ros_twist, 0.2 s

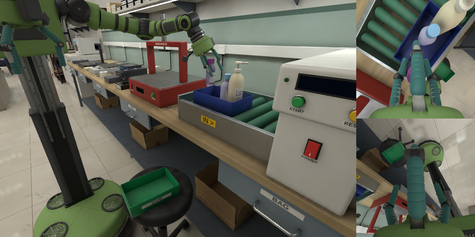R 477 11 1142, 0 0 -100, 0 -100 0, 102. L 475 631 1055, 42 27 -87, 84 -48 25, 46. Camera 1021 15 1205, -73 54 -42, 61 79 -3

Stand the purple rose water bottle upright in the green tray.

right_twist: {linear: {x: 0.000, y: 0.000, z: 0.000}, angular: {x: 0.00, y: 0.00, z: 0.00}}
right_gripper: {position: 0.102}
left_twist: {linear: {x: 0.000, y: -0.055, z: 0.009}, angular: {x: 0.00, y: 0.00, z: -0.04}}
left_gripper: {position: 0.033}
